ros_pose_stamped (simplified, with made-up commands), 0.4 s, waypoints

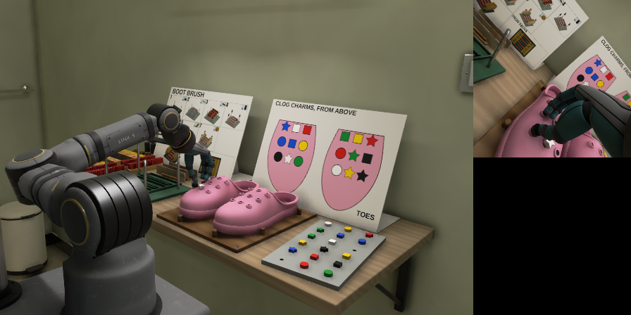R 494 293 89, 12 0 -99, 99 1 12, 19, tips 12 24 104, 20 55 105, 5 55 105. Base. Camera -238 -530 420, 71 67 -24, 69 -72 3
pose: {position: {x: 0.4941, y: 0.2932, z: 0.0890}, orientation: {x: 0.703, y: 0.709, z: 0.044, w: 0.042}}
gripper: {position: 0.0185}
thumb: {thumb_x: 0.0124, thumb_y: 0.0240, thumb_z: 0.1038}
index: {index_x: 0.0196, index_y: 0.0549, index_z: 0.1050}
middle: {middle_x: 0.0051, middle_y: 0.0554, middle_z: 0.1053}
base: {forward: 0.0000, left: 0.0000, turn_left: 0.000}

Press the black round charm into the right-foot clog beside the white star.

pose: {position: {x: 0.4962, y: 0.2928, z: 0.0896}, orientation: {x: 0.703, y: 0.708, z: 0.042, w: 0.043}}
gripper: {position: 0.0248}
thumb: {thumb_x: 0.0125, thumb_y: 0.0200, thumb_z: 0.1048}
index: {index_x: 0.0196, index_y: 0.0579, index_z: 0.1050}
middle: {middle_x: 0.0051, middle_y: 0.0584, middle_z: 0.1053}
base: {forward: 0.0001, left: -0.0001, turn_left: 0.000}
